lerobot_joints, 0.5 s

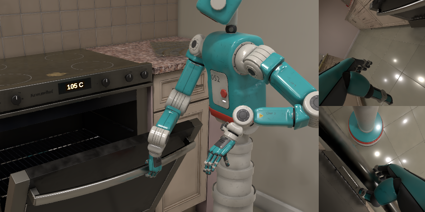R joints 29 8 -50 69 8 -90 -60, 301 -113 645, 16 -80 -58, -16 56 -81, 22, tips 11 12 81, 19 44 82, 3 45 82, -8 45 80, -18 46 72. L joints -27 60 1 139 20 -61 48, 253 214 776, 0 0 -100, -100 0 0, 63, tips 10 8 81, 14 -69 82, 3 -70 83, -8 -70 80, -19 -69 68. Torso joints 295. Camera 939 1089 1314, -47 -83 -30, -87 50 -1
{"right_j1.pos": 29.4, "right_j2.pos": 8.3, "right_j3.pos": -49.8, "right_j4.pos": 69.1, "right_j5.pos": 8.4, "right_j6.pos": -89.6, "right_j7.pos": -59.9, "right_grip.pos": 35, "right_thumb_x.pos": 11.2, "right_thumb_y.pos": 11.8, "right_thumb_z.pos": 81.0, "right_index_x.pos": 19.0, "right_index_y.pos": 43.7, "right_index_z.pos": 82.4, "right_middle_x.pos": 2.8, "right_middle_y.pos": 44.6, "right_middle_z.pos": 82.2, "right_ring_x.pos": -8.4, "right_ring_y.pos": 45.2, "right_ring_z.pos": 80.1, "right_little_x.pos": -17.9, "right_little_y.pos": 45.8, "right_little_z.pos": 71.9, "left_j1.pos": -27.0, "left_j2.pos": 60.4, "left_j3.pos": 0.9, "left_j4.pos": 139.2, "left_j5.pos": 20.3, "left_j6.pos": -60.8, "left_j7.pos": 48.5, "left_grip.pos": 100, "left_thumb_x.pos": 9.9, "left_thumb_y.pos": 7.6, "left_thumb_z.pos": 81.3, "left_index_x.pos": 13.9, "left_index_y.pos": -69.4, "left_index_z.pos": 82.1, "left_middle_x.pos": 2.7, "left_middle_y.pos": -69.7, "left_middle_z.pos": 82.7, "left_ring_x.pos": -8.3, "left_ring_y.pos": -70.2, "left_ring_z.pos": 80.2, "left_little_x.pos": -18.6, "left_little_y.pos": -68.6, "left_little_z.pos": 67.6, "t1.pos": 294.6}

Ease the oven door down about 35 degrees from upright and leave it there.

{"right_j1.pos": 32.6, "right_j2.pos": -4.3, "right_j3.pos": -53.6, "right_j4.pos": 46.9, "right_j5.pos": 3.4, "right_j6.pos": -79.9, "right_j7.pos": -54.7, "right_grip.pos": 11, "right_thumb_x.pos": 14.2, "right_thumb_y.pos": 47.8, "right_thumb_z.pos": 63.9, "right_index_x.pos": 13.2, "right_index_y.pos": 24.3, "right_index_z.pos": 72.6, "right_middle_x.pos": 2.9, "right_middle_y.pos": 34.5, "right_middle_z.pos": 78.2, "right_ring_x.pos": -8.2, "right_ring_y.pos": 39.2, "right_ring_z.pos": 78.1, "right_little_x.pos": -17.0, "right_little_y.pos": 41.4, "right_little_z.pos": 71.9, "left_j1.pos": -27.2, "left_j2.pos": 60.4, "left_j3.pos": 1.0, "left_j4.pos": 139.2, "left_j5.pos": 20.3, "left_j6.pos": -60.6, "left_j7.pos": 48.5, "left_grip.pos": 100, "left_thumb_x.pos": 9.9, "left_thumb_y.pos": 7.6, "left_thumb_z.pos": 81.3, "left_index_x.pos": 13.9, "left_index_y.pos": -69.4, "left_index_z.pos": 82.1, "left_middle_x.pos": 2.7, "left_middle_y.pos": -69.7, "left_middle_z.pos": 82.7, "left_ring_x.pos": -8.3, "left_ring_y.pos": -70.3, "left_ring_z.pos": 80.2, "left_little_x.pos": -18.6, "left_little_y.pos": -68.6, "left_little_z.pos": 67.6, "t1.pos": 294.8}
